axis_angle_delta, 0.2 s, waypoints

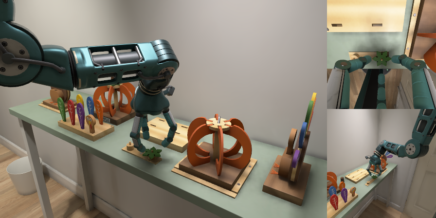R 404 -36 61, 0 0 -100, -39 -92 0, 55, tips 0 -36 152, 31 18 152, -31 18 152. Base. Camera 18 -446 381, 68 63 -37, 68 -73 -1

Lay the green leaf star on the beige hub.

position: 0.4 0.0 -2.9; rotation: -0.95 0.05 -0.31 0.2; gripper: 5.6; thumb: 0.0 0.0 0.0; index: 0.0 0.0 0.0; middle: 0.0 0.0 0.0
base: 0.0 0.0 0.0
